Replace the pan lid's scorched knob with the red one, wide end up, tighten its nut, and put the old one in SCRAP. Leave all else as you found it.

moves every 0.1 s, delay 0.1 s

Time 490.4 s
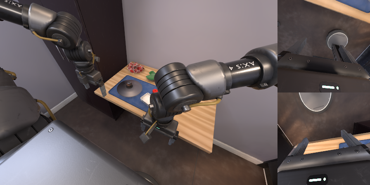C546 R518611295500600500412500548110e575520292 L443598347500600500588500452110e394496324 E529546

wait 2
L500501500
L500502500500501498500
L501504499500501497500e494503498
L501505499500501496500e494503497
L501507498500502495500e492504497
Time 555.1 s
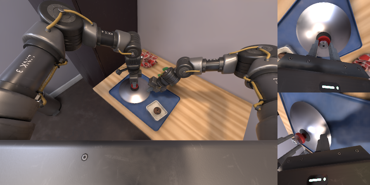C558 R514652349448585512583553483000e604565324 L492640354500600500477500597035e442543334 E500558

L499501502500445500500
L500501501500446500500
L500501501500445500500e499503501
L500501501500445500500e501498500
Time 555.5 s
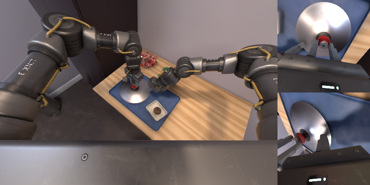C558 R514652349448585512583553483000e604565324 L492640354500600500414500551035e440547334 E500558

L500501501500445500500e501497500
L500501501500446499500e498500500
L499500502500446500500e499500501
L499501502499445500500e501499500
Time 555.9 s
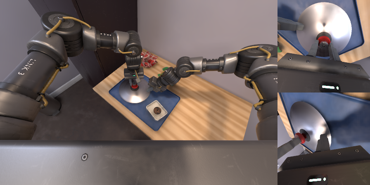C558 R514652349448585512583553483000e604565324 L492640354500600501404501474035e440547334 E500558

L500501501500446500500e501500500
L500500501500445500500e500499500
L500501501500444500500e500502501
L500501502500445500500e501500501
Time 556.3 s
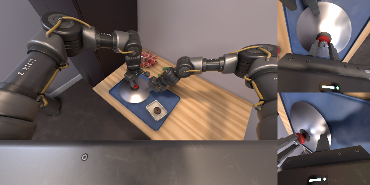C558 R514651349448585512583553483000e604565324 L492640354500600501452500412035e440547334 E500558

L500501501500445500500e501500501
L499501501500446500500e501497500
L500501501500445499500
Re497504501 L500501501500445499500e500500500
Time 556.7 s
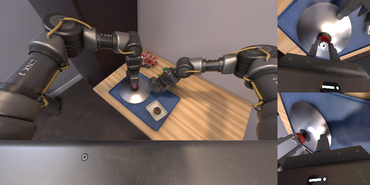C558 R514652349448585513583553483000e604565324 L492640354499600501530501405035e440548334 E500558

L499501502499446500500
L499500502499447500500e501498500
L500501501500455500500
Re496505501 L499501501500470500465e500500500
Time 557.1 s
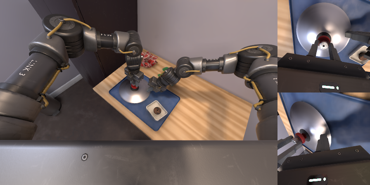C558 R514652349448585512583553483000e604565324 L492641354500600500588500453035e440548334 E500558

L499502501500494500500
L499500502500518500500
L500500502500538500500
L500500502500550500500e505487499
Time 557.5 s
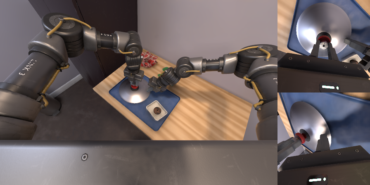C558 R514652349448585512583553483000e604565324 L492640354500600500587500451026e441546334 E500558

L500500502500556500500
L500500502500557500500
L500500502500557500500e508484498
L500500502500556500500
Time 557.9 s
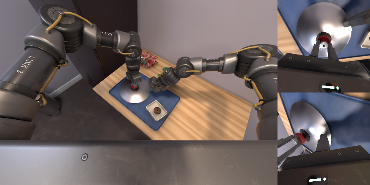C558 R514652349448585513583553483000e604565324 L492640354500600500525500403026e443540334 E500558

L500500502500557500500
L500500502500557500500
L500501502500557500500
L500501502500557500500e503496499
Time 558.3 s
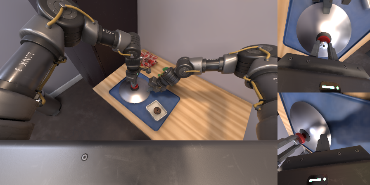C558 R514652349448585513583553483000e604565324 L492640354500600500445500416026e446535333 E500558

L500501502500556500500e500500500
L500501502500556500500e500500500
L500501502500557500500e500500500
L500501502500557500500e500500500
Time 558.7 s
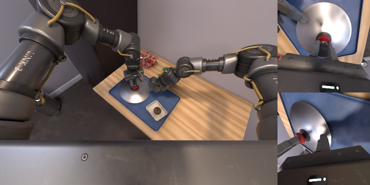C558 R514652349448585513583553483000e604565324 L492640354500600500401500484026e446535333 E500558

L500501502500556500500e500500500
L500501502500557500500e500500500
L500501502500556500500e500500500
L500501502500556500500e499500500
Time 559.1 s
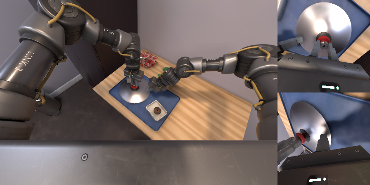C558 R514652349448585513583553483000e604565324 L492641354500600500428501569026e446535333 E500558

L500501502500557500500e499500500
L500501502500557500500e500500500
L500501502500556500500e500500500
L500501502500556500500e500500500
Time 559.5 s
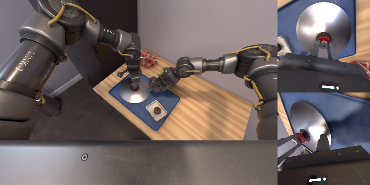C558 R514652349448585513583553483000e604565324 L492641354500600499492501600026e447535333 E500558

L500501502500557500500e499500500
L500501502500557500500e499500500
L500501502500557500500
L500501502500554500500
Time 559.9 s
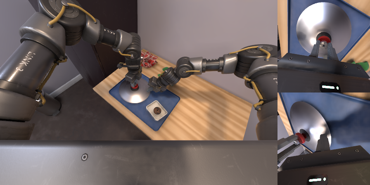C558 R515652349448585513583553483000e604565324 L492641354499600500576501565026e447534332 E500558

L500501502500545500500
L500501502500533500500
L500501502500518500500
hold
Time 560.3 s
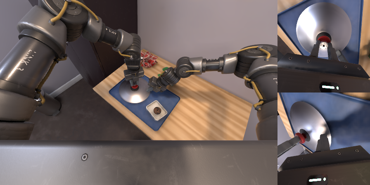C558 R514652349448585513583553483000e604565324 L492641354499600500597501523026e450531331 E500558

hold
hold
L500501502500488500510
L500501502500475500509
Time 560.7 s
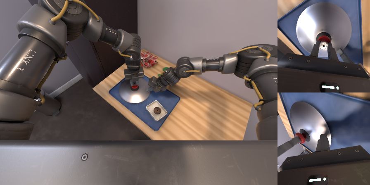C558 R514652349448585513583553483000e604565324 L492641354499600500598501522026e450531332 E500558

L500501502500460499500
L499501501500449500500
L499501500500444500500
L500501501500444500500
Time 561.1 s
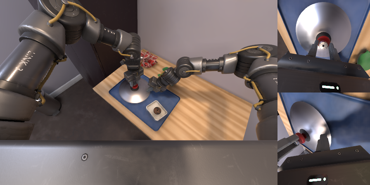C558 R514652349448585512583553483000e604565324 L492640354500600500567500574035e446536333 E500558

L500501501500443500500
L499501501500443500500
L500501501500443500500
L500501501500444500500
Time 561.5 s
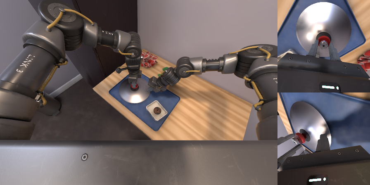C558 R514652349448585512583553483000e604565324 L492640354500600500490500599035e442543334 E500558

L500501502500444500500
L499500502500443500500
L499501501500444500500e497506501
L500501501500443500500e500500500
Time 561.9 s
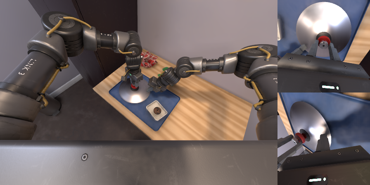C558 R514652349448585512583553483000e604565324 L492640354500600500420500561035e440547334 E500558

L500501501500443500500e501498500
L500501501500444500500e501498500
L500501501500444500500e500501501
L500501501500444500500e500501501
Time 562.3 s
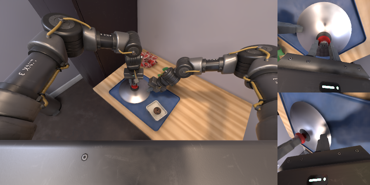C558 R514652349448585513583553483000e604565324 L492641354500600500402500482035e440548334 E500558

L499500502500444500500e500500500
Re495504501 L500500502500444500500e500497500
Re496505501 L500501501500444499500e499501500
Re497504501 L500501501500443499500e500500500
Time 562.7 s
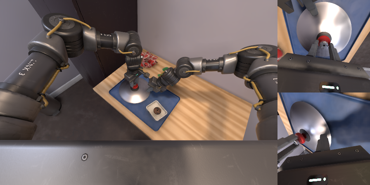C558 R514652349448585513583553483000e604565324 L492640354500600501446501416035e440547334 E500558

L499501501499443500500e501499500
L499501501499444500500e501499500
L500501501500444500500e501499500
Re496503501 L500500502500444500500e500500500
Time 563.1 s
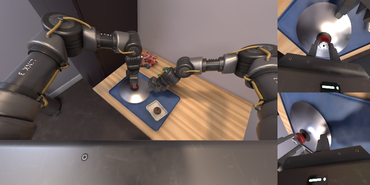C558 R514652349448585512583553483000e604565324 L492640354500600500526500403035e440547334 E500558

Re496503501 L500500501500443500500e500500500
L499501501500445500500e499502501
L499501501500454500500
L500501502499469500465
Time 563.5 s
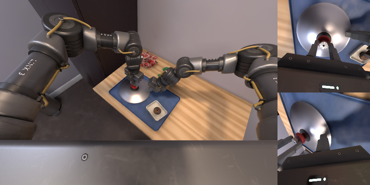C558 R514652349448585513583553483000e603564325 L492640354499600501587501451035e440548334 E500558

L499501502500494500500
L500501502500518500500e502493501
L499501501500538500500
L500501501500550500500
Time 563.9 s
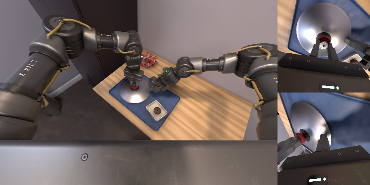C558 R514652349448585513583553483000e603565325 L492640354499600500587501450027e441547334 E500558

L500501501500556500500e505485499
L500501501500558500500
L500501502500557500500
L500501502500557500500
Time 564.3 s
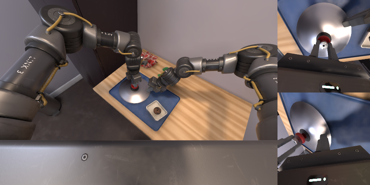C558 R514652349448585513583553483000e603565325 L492640354500600501523501403026e443541334 E500558

L500501502500556500500e510483497
L500501502500557501500
L500501502500557501500e507490498
L500501502500557500500
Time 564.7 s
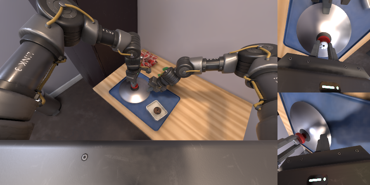C558 R514651349448585513583553483000e604564325 L492640354500600500445500417026e446535333 E500558

L500501502500557500500e500499500
L500501502500556500500e497504501
L500501502500556500500
L500501502500557500500e500501500
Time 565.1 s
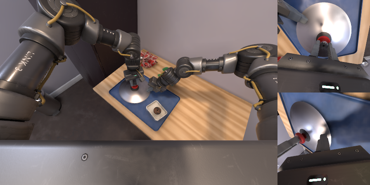C558 R514652349448585513583553483000e604565325 L492641354500600500401500485026e446535333 E500558

L500501502500557500500
L500501502500557500500e501501500
L500501502500556500500e498504501
L500501502500556500500
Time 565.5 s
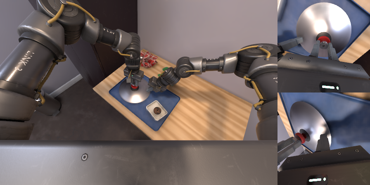C558 R514652349448585513583553483000e603564325 L492640354500600500422500563026e446535333 E500558

L500501502500557500500e503498499
L500501502500557500500e500501500
L500501502500557500500e499501500
L500501502500557500500e501500500
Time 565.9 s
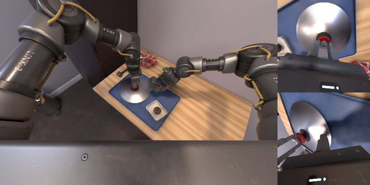C558 R514652349448585512583553483000e604564325 L492640354500600500493500600026e446534332 E500558

L500501502500557500500e502501500
L500501501500557500500e501499500
L500501501500557500500
L500501501500555500500
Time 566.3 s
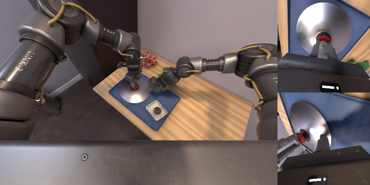C558 R514652349448585512583553483000e604564324 L492640354500600500569500572026e447533332 E500558

L500501501500545500500
L500501501500533500500
L500501501500517500500
L500501501500506500500
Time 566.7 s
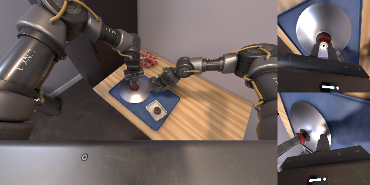C558 R514652349448585512583553483000e603564325 L492640354500600500598500522026e450530331 E500558

hold
hold
L500501501500488500510
L500501501500475500509
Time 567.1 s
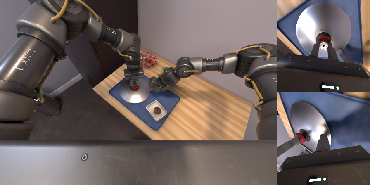C558 R514652349448585512583553483000e604564324 L492640354500600500598500521026e450530331 E500558

L500501501500461500500
L499501502500450500500
L499501501500444500500
L499501502500444500500
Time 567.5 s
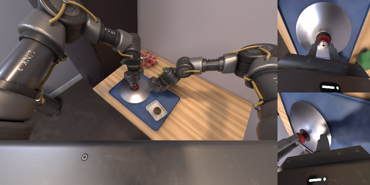C558 R514652349448585513583553483000e603564325 L492640354500600500568500573035e446535333 E500558

L500501501500443500500
L500501502500444500500
L500501501500443500500
L500501501500443500500
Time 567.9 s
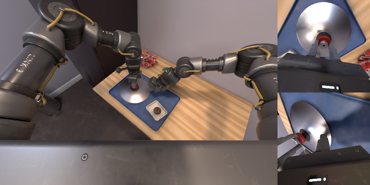C558 R514652349448585512583553483000e603564324 L492640354500600500492500600035e443542334 E500558

L499501502500444500500
L499501501500444500500e495511501
L500501501500444500500
L501501501500444500500e499504501
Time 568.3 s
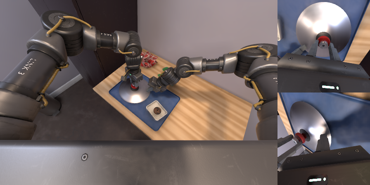C558 R514652349448585512583553483000e603565324 L492641354500600500421500561035e440548334 E500558

L500502501500444500500e500500501
Re496505501 L500501502500443500500e500498500
L500500502500444500500e500499501
L499501501500444500500e499501501
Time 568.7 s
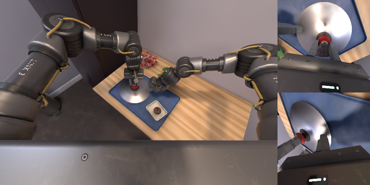C558 R514652349448585512583553483000e603564325 L492640354500600500401500484035e440547334 E500558

L499501501500443500500e500499500
L500501501500444500500e501500500
Re496505501 L500501501500444500500e501498500
Re496505501 L500501501500443500500e500500500
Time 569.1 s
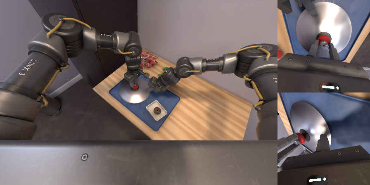C558 R514652349448585513583553483000e603564325 L492641354500600501445500416035e440547334 E500558

Re497504500 L500500502500444500500e500499500
L499501501500443500500e500501501
L500501501500443499500e499499500
L500501501500443499500e499499500
